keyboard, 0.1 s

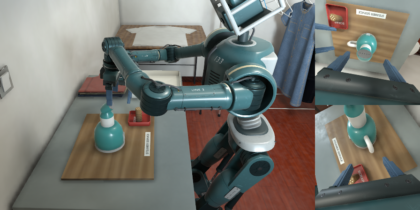R -182 648 1117, -11 84 -53, -97 1 23, 85. L -180 526 945, -9 99 4, -8 3 -100, 97. Base. Camera 794, 0 52 86, 100 0 0

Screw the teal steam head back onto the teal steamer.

R> d9 r10 w8 i2 e4 z4 L> d18 r3 s7 i1 j3
